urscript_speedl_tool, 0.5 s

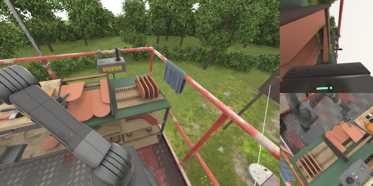R -559 529 580, 10 8 99, -3 -100 9, 12. Base. Camera 693, 0 65 76, 100 0 0

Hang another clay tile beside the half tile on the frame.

speedl(in_tool([0.000, -0.011, -0.004, 0.03, 0.01, 0.01]), a=5)
rq_move(135)
set_base([0.000, 0.000, 0.000])
